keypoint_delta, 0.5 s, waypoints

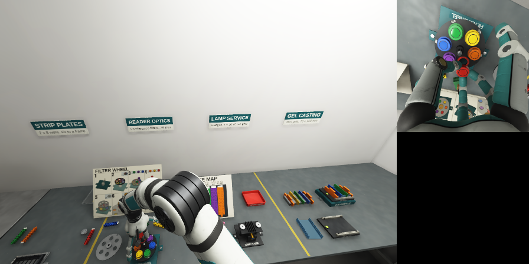R -286 780 384, 0 100 0, -87 0 49, 22, tips 0 -18 145, 89 -29 145, 11 16 146, -11 16 146, -96 -31 142. Base. Head -6 27. Camera 1714, 0 45 89, 100 0 0

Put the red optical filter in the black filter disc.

R500526501487501507512501492t500516490i500500500m490487491r510488492l500500500 B500500500
